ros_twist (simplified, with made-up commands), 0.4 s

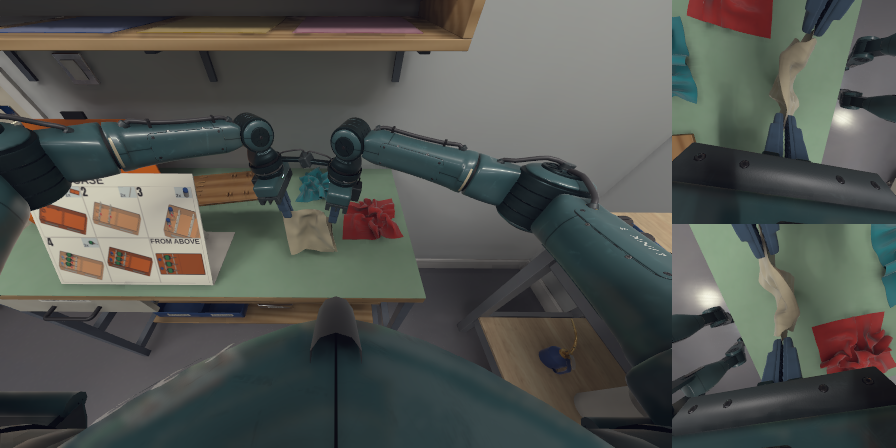R 497 6 172, 2 17 -99, 99 -12 0, 2. L 517 123 171, -2 -16 -99, -99 11 0, 5. Base. Head 0 48. Camera 108 0 576, 67 0 -74, 0 -100 0

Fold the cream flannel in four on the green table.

right_twist: {linear: {x: 0.024, y: 0.003, z: -0.001}, angular: {x: 0.00, y: 0.01, z: 0.17}}
right_gripper: {position: 0.000}
left_twist: {linear: {x: 0.002, y: 0.007, z: 0.000}, angular: {x: 0.01, y: -0.01, z: 0.17}}
left_gripper: {position: 0.007}
cmd_vel: {linear: {x: 0.000, y: 0.000}, angular: {z: 0.000}}
head: {pan: 0.00, tilt: 0.00}
